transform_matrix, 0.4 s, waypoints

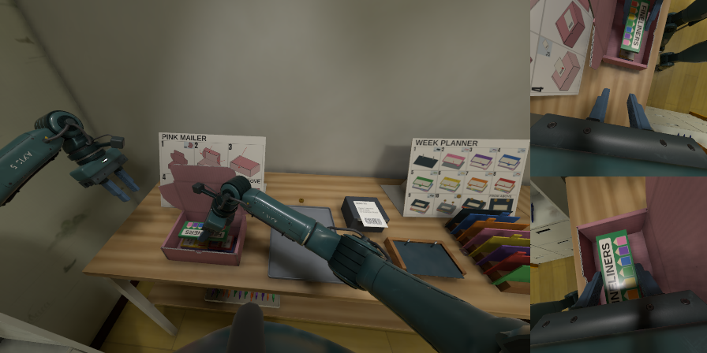R 486 153 85, 9 54 -84, 99 -16 0, 56. L 536 356 208, -5 -34 -94, -99 16 0, 32. Base. Head -4 38. Camera 115 -6 571, 79 -6 -61, -7 -100 0
right matrix: 0.134 0.987 0.093 0.486 0.825 -0.163 0.541 0.153 0.549 0.005 -0.836 0.085; gripper: 0.056
left matrix: -0.153 -0.987 -0.054 0.536 -0.925 0.162 -0.344 0.356 0.348 -0.003 -0.937 0.208; gripper: 0.032
base: 0.000 0.000 0.000
head: -0.073 0.659

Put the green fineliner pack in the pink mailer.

right matrix: 0.131 0.986 0.099 0.485 0.825 -0.164 0.541 0.151 0.550 0.010 -0.835 0.047; gripper: 0.050
